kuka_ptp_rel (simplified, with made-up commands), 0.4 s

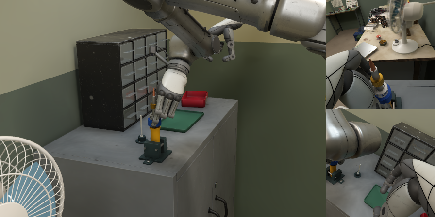R joints 72 67 -53 125 -104 67 -120, 497 -94 1137, -9 23 -97, 93 37 0, 15, tips 16 28 122, 17 73 124, 6 47 80, -11 44 71. L joints 100 37 -105 114 102 -100 -134, 553 170 1011, 31 23 -92, 60 -80 0, 25, tips 14 -22 134, 16 -80 135, 7 -47 80, -11 -44 71. Torso joints 779. Base. Camera -66 1000 1364, 55 -78 -30, -82 -57 -2

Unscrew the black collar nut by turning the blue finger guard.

R: PTP_REL {A1 -0.03, A2 0.16, A3 0.08, A4 -0.09, A5 0.22, A6 -0.09, A7 -0.22}
R: GRIP(15.3)
L: PTP_REL {A1 0.86, A2 6.42, A3 -7.28, A4 16.88, A5 -28.04, A6 4.00, A7 -18.50}
L: GRIP(24.4)
SET_torso({t1 -1.0})
